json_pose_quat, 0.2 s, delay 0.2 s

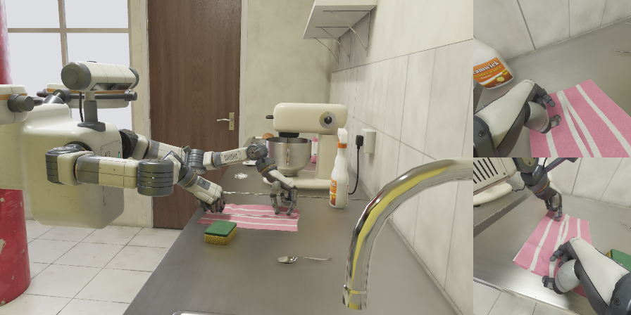R 388 103 927, 2 47 -88, 100 -6 -1, 21, tips 15 22 124, 15 71 125, 7 43 74, -10 40 66, -21 39 60. L 615 124 925, -4 -41 -91, -100 6 2, 10, tips 15 -29 124, 15 -64 125, 6 -44 75, -10 -40 66, -22 -39 60. Camera 610 -1075 1333, -12 97 -19, 99 13 2
{"right": {"position": [0.388, 0.103, 0.927], "rotation": [0.169, -0.707, -0.665, -0.172], "gripper": 0.021, "thumb": [0.015, 0.022, 0.124], "index": [0.015, 0.071, 0.125], "middle": [0.007, 0.043, 0.074], "ring": [-0.010, 0.040, 0.066], "little": [-0.021, 0.039, 0.060]}, "left": {"position": [0.615, 0.124, 0.925], "rotation": [0.158, 0.672, -0.710, 0.139], "gripper": 0.010, "thumb": [0.015, -0.029, 0.124], "index": [0.015, -0.064, 0.125], "middle": [0.006, -0.044, 0.075], "ring": [-0.010, -0.040, 0.066], "little": [-0.022, -0.039, 0.060]}}

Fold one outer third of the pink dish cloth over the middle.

{"right": {"position": [0.389, 0.095, 0.954], "rotation": [0.155, -0.708, -0.672, -0.154], "gripper": 0.016, "thumb": [0.015, 0.024, 0.124], "index": [0.015, 0.068, 0.125], "ring": [-0.010, 0.040, 0.065], "little": [-0.021, 0.039, 0.059]}, "left": {"position": [0.616, 0.113, 0.951], "rotation": [0.157, 0.673, -0.710, 0.136], "gripper": 0.019, "thumb": [0.014, -0.023, 0.124], "index": [0.014, -0.072, 0.125], "little": [-0.021, -0.039, 0.060]}}
